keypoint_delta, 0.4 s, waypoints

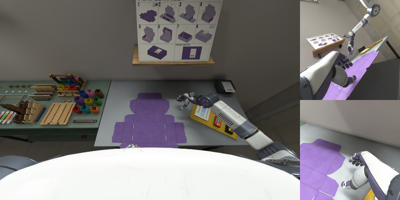R 220 641 374, -47 87 -13, -1 15 99, 70, tips 15 5 125, 21 90 126, 4 89 125, -12 90 122, -28 92 108. L -80 698 57, 59 67 45, -51 74 -44, 33, tips 15 -23 124, 21 -70 125, 4 -71 125, -12 -72 122, -28 -74 109. Base. Head 0 57. Camera 1547, 0 84 54, 100 0 0

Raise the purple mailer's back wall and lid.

R521498519467467484479492487t500500500i500500500m500500500r500500500 L518513484527485500529469487t500500500i500500500m500500500r500500500l500500500
